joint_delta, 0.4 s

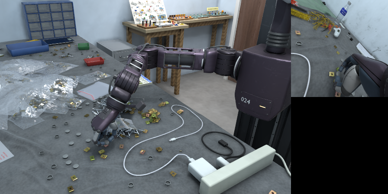R joints 93 52 -93 93 65 -63 49, 596 -226 44, 0 0 -100, 100 -2 0, 6, tips 15 25 91, 15 51 92, 6 37 58, -8 35 51, -18 34 46. Torso joints 444. Base. Camera 899 302 512, -59 -67 -45, -75 66 1

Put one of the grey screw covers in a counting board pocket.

R487640522506542526391494t500503499i500497499m500500500r500500499l500500500 B500500500
